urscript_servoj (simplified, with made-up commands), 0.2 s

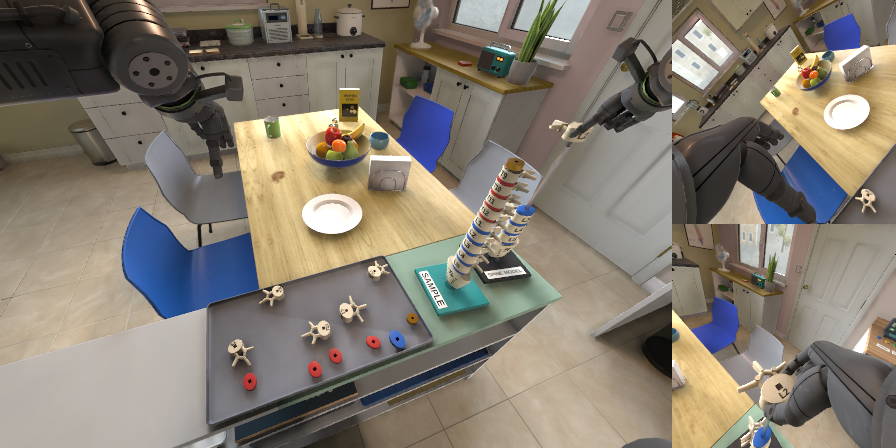R joints 125 75 -110 75 74 -66 70, 575 -569 430, 39 24 -89, 51 -86 -1, 24, tips 12 14 105, 12 62 105, 6 38 52, -8 35 47, -18 35 42. L joints 132 35 -115 101 90 -67 65, 555 119 435, 0 0 -100, -100 0 0, 81, tips 13 10 103, 18 -89 104, 3 -90 105, -11 -90 102, -24 -88 86. Torso joints 739. Base. Head -8 44. Camera 135 -13 663, 71 -10 -70, -14 -99 0
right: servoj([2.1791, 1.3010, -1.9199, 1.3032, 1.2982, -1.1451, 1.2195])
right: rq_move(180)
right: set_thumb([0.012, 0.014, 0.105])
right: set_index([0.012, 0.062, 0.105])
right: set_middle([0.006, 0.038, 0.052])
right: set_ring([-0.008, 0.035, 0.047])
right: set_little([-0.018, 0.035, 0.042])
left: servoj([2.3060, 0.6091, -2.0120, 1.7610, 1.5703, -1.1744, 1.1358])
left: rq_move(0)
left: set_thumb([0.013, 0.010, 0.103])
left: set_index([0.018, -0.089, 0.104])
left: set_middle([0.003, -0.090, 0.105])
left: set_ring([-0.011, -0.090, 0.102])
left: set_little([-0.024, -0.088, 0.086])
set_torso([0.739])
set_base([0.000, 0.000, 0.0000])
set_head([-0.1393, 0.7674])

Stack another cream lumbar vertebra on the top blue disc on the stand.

right: servoj([2.1579, 1.3201, -1.9231, 1.3240, 1.2939, -1.1166, 1.2322])
right: rq_move(229)
right: set_thumb([0.014, 0.033, 0.101])
right: set_index([0.015, 0.043, 0.100])
right: set_ring([-0.008, 0.035, 0.048])
set_head([-0.1409, 0.7668])
